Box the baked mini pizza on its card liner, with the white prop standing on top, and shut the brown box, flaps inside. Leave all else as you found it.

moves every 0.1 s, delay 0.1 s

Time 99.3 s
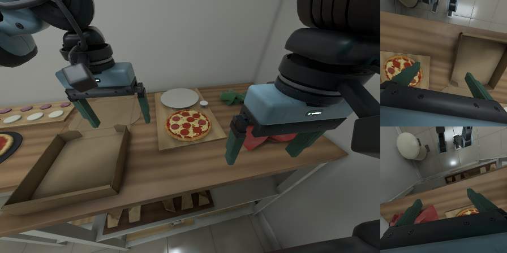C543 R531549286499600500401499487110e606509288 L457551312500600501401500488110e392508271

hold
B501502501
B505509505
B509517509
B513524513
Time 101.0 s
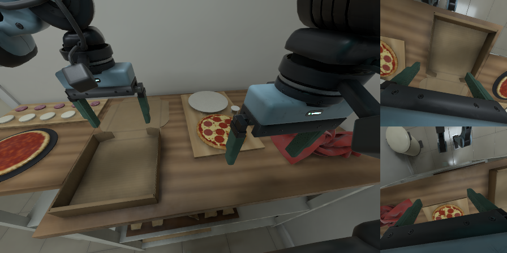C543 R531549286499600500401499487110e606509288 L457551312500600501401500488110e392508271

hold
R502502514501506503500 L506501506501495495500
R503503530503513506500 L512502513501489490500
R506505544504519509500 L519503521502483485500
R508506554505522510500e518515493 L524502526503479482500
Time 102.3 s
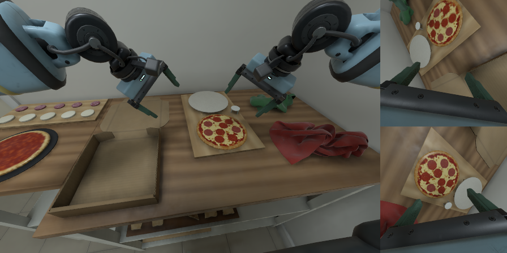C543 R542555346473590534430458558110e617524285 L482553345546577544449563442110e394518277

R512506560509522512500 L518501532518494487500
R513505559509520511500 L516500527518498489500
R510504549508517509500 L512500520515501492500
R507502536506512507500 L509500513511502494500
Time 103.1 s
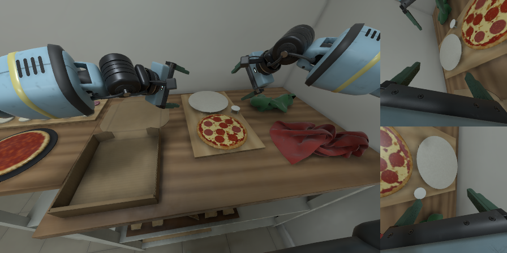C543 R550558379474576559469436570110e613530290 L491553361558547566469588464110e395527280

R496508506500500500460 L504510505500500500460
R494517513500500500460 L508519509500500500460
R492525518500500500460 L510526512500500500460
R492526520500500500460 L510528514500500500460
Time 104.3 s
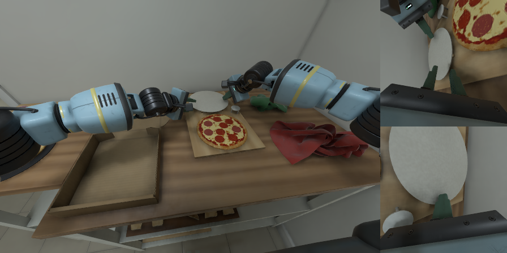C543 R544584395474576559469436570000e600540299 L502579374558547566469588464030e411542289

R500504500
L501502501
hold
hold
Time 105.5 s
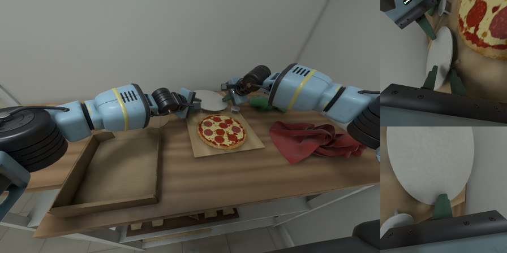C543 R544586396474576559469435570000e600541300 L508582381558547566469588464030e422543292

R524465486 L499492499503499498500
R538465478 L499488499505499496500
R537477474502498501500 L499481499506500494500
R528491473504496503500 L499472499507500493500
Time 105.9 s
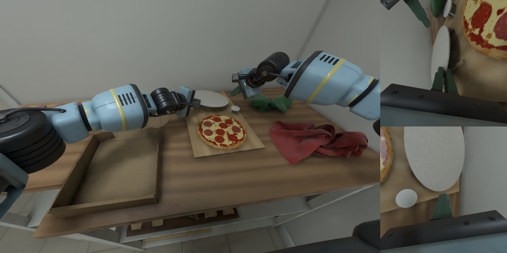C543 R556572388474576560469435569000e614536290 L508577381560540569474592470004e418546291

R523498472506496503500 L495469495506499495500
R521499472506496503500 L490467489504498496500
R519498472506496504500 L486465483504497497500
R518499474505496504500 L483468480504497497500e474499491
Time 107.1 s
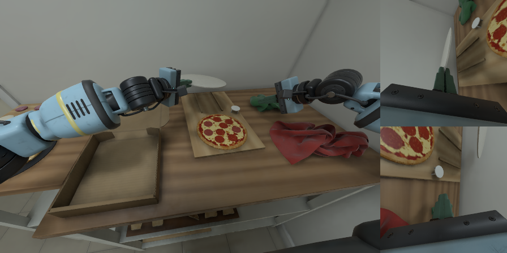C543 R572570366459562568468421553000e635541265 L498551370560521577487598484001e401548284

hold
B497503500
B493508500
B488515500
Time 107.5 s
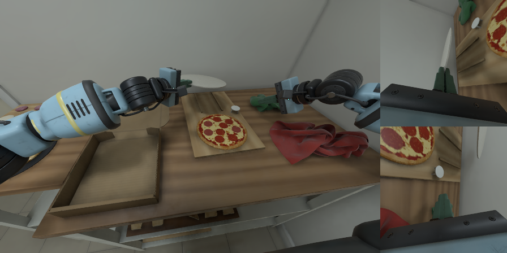C543 R572570366459562568468421553000e635541264 L498551370560521577487598484001e400548284

B484521500
B480526500
B477529499
B474532499
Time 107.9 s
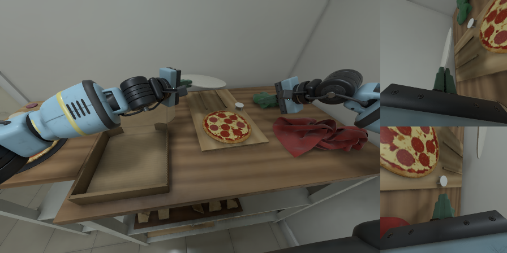C543 R572570366459562568468421553000e635541265 L498551370560521577487598484001e401548284

B473534500
B472535500
B473534500
B474532499
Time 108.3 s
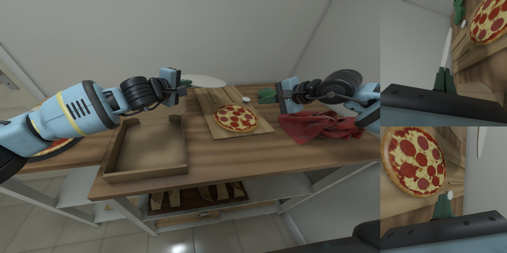C543 R572570366459562568468421553000e635541265 L498551370560521577487598484001e401549285

B476530499
B479526500
B483522500
B487516500
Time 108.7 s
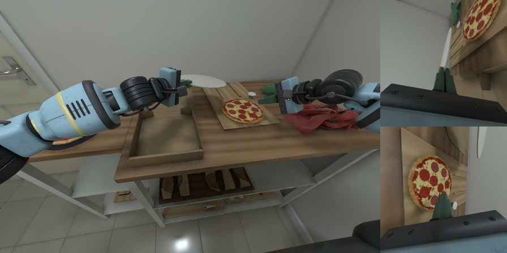C543 R572570366460561568468421553000e635541265 L498551370560521577487598484001e401549285

B492510500
hold
hold
hold
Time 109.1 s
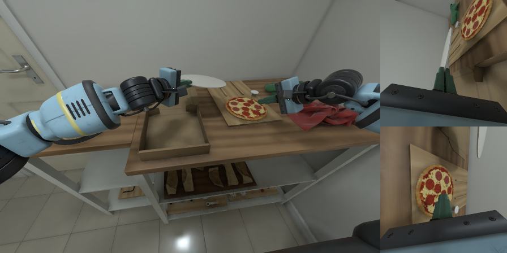C543 R572570366460562568468421553000e635541265 L498551370560521577487598484001e401549285

hold
hold
hold
hold
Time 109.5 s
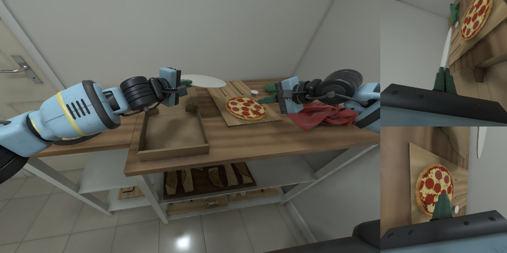C543 R572570366459562568468421553000e635541265 L498551370560521577487598484001e401549285

R499512500 L488502482497500502500
R497524500 L474503462495500504500
R496529499 L464503448494500505500
R496527499500499500500 L461504442493500505500e453487466
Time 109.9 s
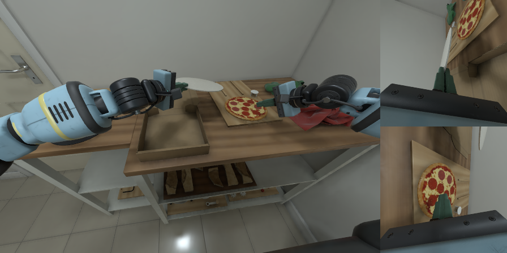C543 R571576366460562568468421553000e635543265 L491552359559527576484596479001e388546277

R498522499 L461505442493500505500e455485462
R500515500 L464506447493500505500e463488463
R500509500 L472507458493500505500e472488469
R500505499 L482508472493500505500
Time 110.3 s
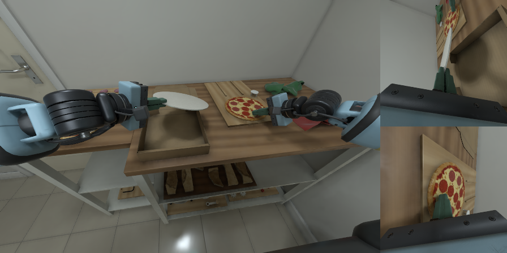C543 R571585366459562567468421552000e635545266 L476554338557537574478593471001e374542265

R502503495 L494513489493500505500
R502503490 L502517502493500505500
R503503484 L505522507493500505500
R505503479 L505524506494500505500
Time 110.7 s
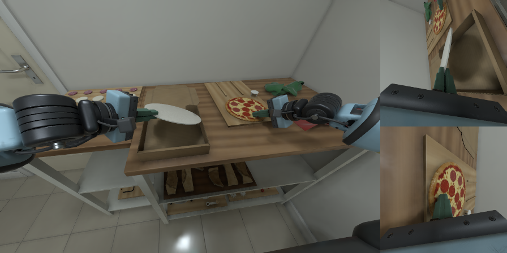C543 R571585364459561568468421552000e636545264 L472559332554548569471588462001e372539262

R505503478499500500500 L502523502494500505500
R504501480 L498522497494500505518
R503495484 L496526495489500508500
R504488488500500500530 L497529496485500512500e513488513
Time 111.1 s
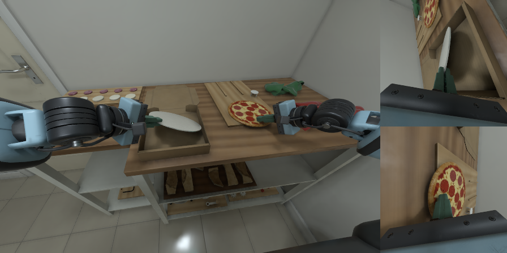C543 R572585356459561568468421552000e639545257 L473569333550557565465582454009e374541265

R513489488504500503500 L497530496483500513500
R523495485507500505500 L496530495484500512500
R527498485509500506500 L497526495487500510500
R525500489509500506500 L498521496491500507500
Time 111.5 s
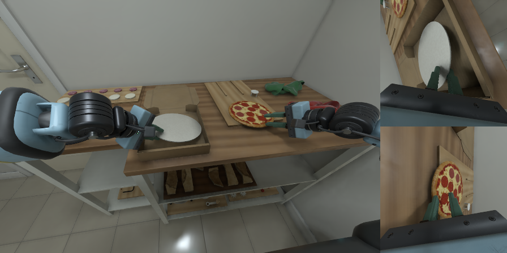C543 R579581348456554572472416546030e643543243 L471583330536581547451559436019e381537272

R515505496506500504500 L495513493
R504510501 L491501490499500501500
R497512503 L489479487
R496512504 L488460487499498500524e490477488
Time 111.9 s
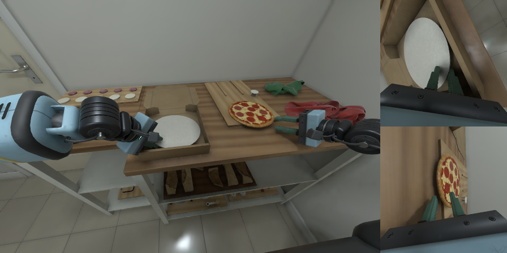C543 R585583347454546576476411540030e644543239 L469587327532585542449553433020e380538271

R499508503 L482462493496487496500e490479486
R500504501 L473472501494475492500e489487485
L464480507493469491500
L459482511492469491500
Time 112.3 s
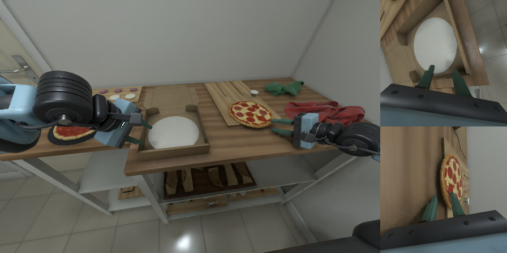C543 R584587348454546576476411540030e644544241 L460573325529585544466552422044e375531265

L457485513492469491500
L457486512493469491500
L461488511493469491500
L468490509493471492500e496493492
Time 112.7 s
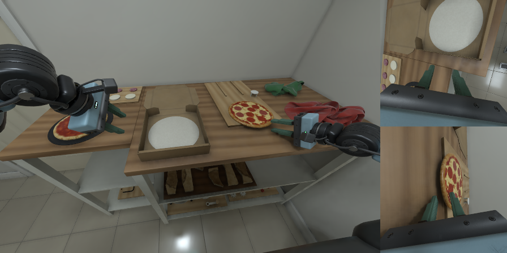C543 R584587348454546576476411540030e644544241 L440565330519587546520542412044e369529257

L482494506496482496500
L494498502499494499500
hold
hold
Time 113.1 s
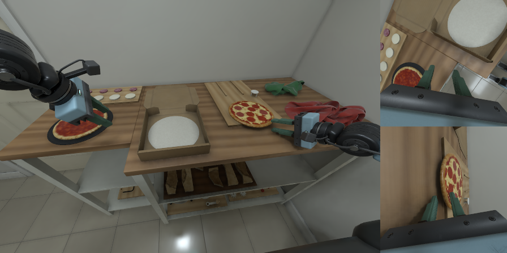C543 R584586348454546576476411540030e644544241 L433562332514588545541536416044e369527256

hold
hold
L501501501
hold
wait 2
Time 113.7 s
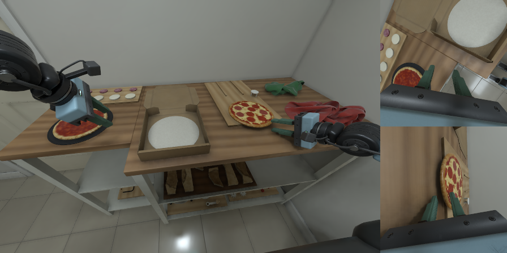C543 R584586348454546576476411540030e644544241 L433562332514588545541536416044e369527256

R495501508
R491500516
R489500519
R491500516500500500497
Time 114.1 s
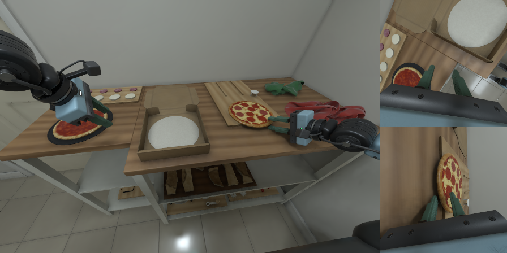C543 R582586352454547576476412540030e643545244 L433562332514588545541536416044e369527256

R495499508
R499499503500500500497
hold
R500499500500500500497
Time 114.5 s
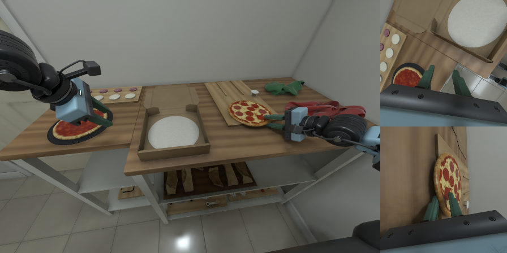C543 R580586355454547575476412540024e642545249 L433562332514588545541536416044e369527256

hold
R500500500500500500497
hold
R500500500500500500497
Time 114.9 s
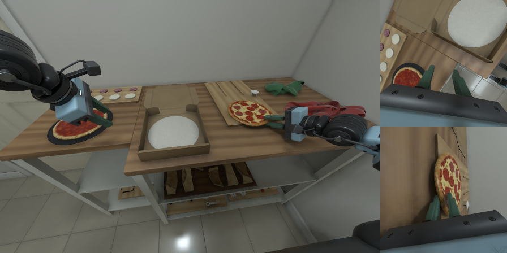C543 R580586355454547575476412540018e642545249 L433562332514588545541536416044e369527256

hold
R500500500500500500497
hold
R500500500500500500497
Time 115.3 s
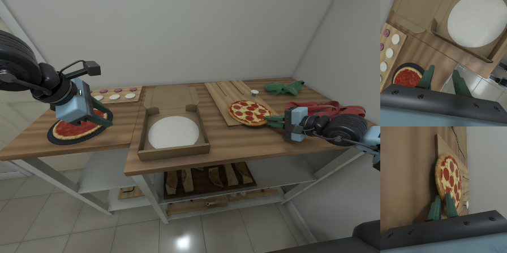C543 R580586355454547575476412540012e642545249 L433562332514588545541536416044e369527256

hold
R500500500500500500497
hold
R500499500
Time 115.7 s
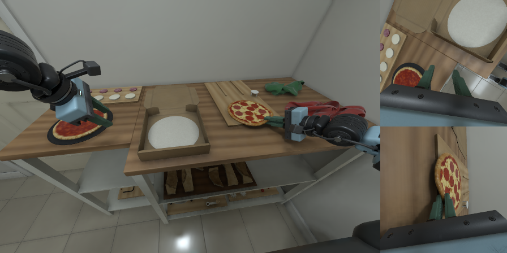C543 R580586355454547575476412540007e642545249 L433562332514588545541536416044e369527256

R499493501
R499484502501500501500
R497471505502500501500
R494459509502500501500
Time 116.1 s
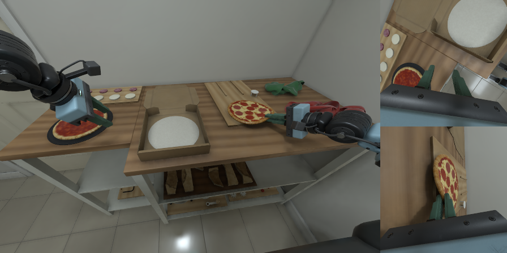C543 R579579356454545576477411539007e642545249 L433562332514588545541536416044e369527256

R492450512503500501500e498492510
R492445514503500502500e497490512
R492444514503500502496e495490515
R491447513503500502500
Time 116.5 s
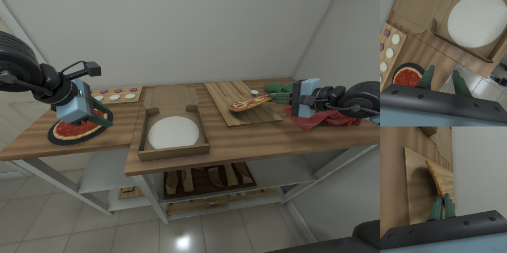C543 R576556362453541578479409536005e640541254 L433563332514588545541536416044e369527256

R485450510
R478457506502498501500
R467465501502497501500
R458475496502496500500
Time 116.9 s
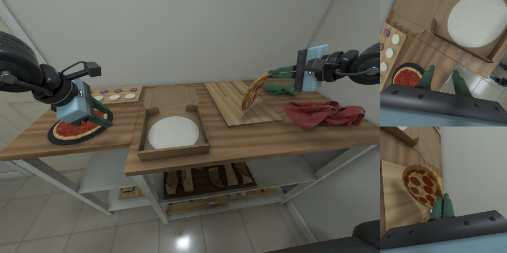C543 R566538365450539577479408533004e636538263 L433563332514588545541536416044e369527256

R448487490501494500508e486489521
R442496485500493500500
R437499482499492499508
R433500481499492499500
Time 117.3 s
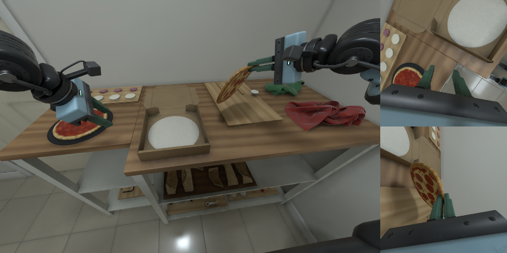C543 R541534359443540572475408531006e629533274 L433562332514588545541536416044e369527256

R432500481499492500500
R433499481499492500500e467488532
R434499481499491499500
R437499481500492499500
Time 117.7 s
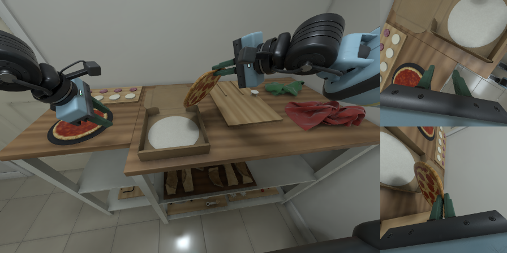C543 R511534352435542563470409529006e615529288 L433562332514588545541536416044e369527256

R443501483500493500500
R450500485500494500500e464493521
R460500488499495500500e470491515
R469499491500496500500
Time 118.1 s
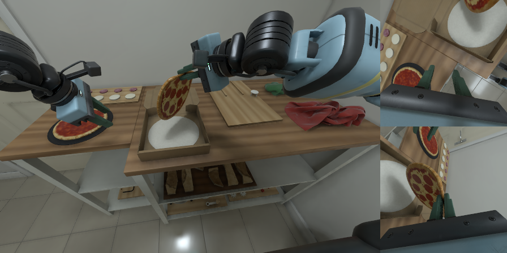C543 R489534346430543557466410527006e600526298 L433563332514588545541536416044e369527256

R479499494500497500500
R487499496
R494499498500499500500
hold
